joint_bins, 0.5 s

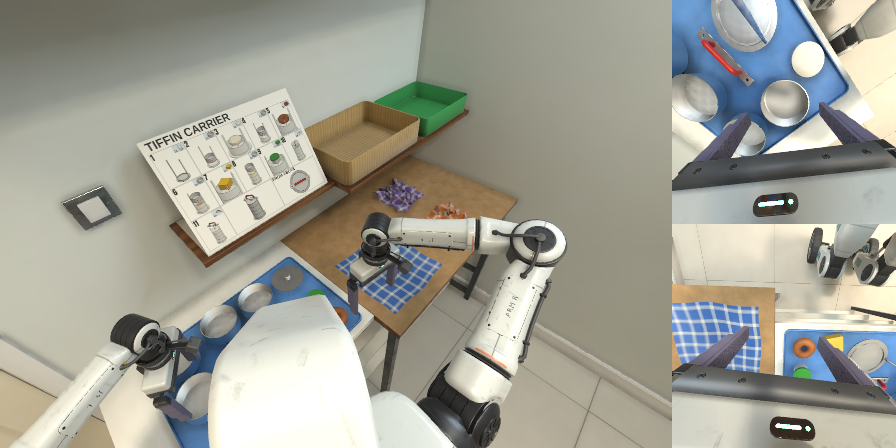R joints -20 118 23 115 -66 79 -147, 379 -363 157, 0 0 -100, 0 100 0, 128. L joints 100 30 -95 88 -81 90 -58, 502 134 120, 0 0 -100, -90 43 0, 128. Torso joints 281. Base. Camera 38 -4 900, 59 -43 -69, -62 -78 -5

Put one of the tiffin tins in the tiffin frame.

128 128 128 128 128 128 128 255 127 127 121 128 128 121 154 255 128 128 128 128
